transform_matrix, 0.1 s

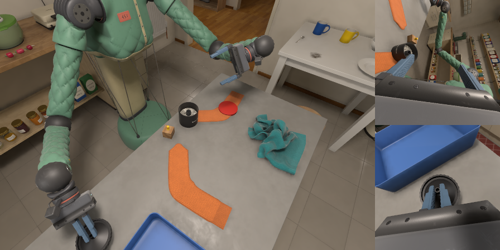R 746 -777 74, 73 -23 -65, -30 -95 0, 13. L 739 -62 267, -49 -82 -29, -53 2 85, 110. Camera 1042 -668 729, -38 49 -78, 79 61 0
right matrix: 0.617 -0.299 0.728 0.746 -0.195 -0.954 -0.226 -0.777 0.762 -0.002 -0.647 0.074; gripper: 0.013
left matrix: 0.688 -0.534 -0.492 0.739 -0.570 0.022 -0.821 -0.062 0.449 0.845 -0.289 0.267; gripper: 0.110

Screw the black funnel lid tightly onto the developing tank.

right matrix: 0.573 -0.272 0.773 0.743 -0.211 -0.961 -0.181 -0.751 0.792 -0.059 -0.608 0.104; gripper: 0.000
left matrix: 0.740 -0.399 -0.542 0.743 -0.607 -0.047 -0.794 -0.076 0.291 0.916 -0.277 0.266
